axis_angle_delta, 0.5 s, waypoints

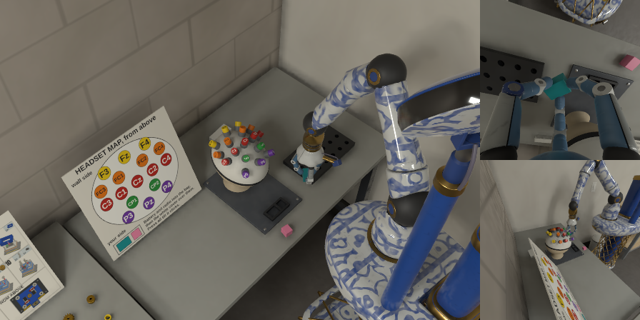R 437 -23 846, 0 0 -100, 11 99 0, 27, tips 0 -22 145, 17 10 145, -20 11 146. Base. Camera -300 816 2331, 49 -37 -79, -61 -79 -1

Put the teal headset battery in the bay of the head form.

position: -2.0 9.1 -2.1; rotation: 0.00 0.00 -1.00 29.1; gripper: 1.2; thumb: 0.0 1.3 -0.6; index: -1.3 -0.8 -0.7; middle: 1.5 -1.1 -0.8
base: 0.0 0.0 0.0
